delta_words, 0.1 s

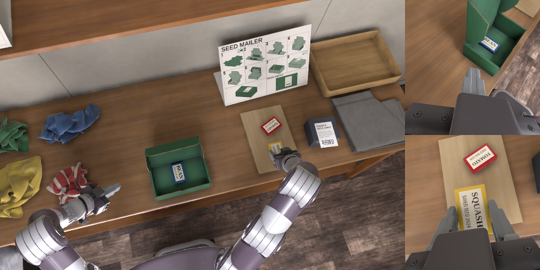R 309 1265 423, -11 80 58, 98 -2 22, 53. L -322 1190 262, 56 62 55, 70 -1 -71, 0. Base. Camera 1390, 0 93 37, 100 0 0

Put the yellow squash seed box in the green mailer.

R left 68 up 4 near 21 ccw 1 tipleft 1 close 5 L away 1 B500500500
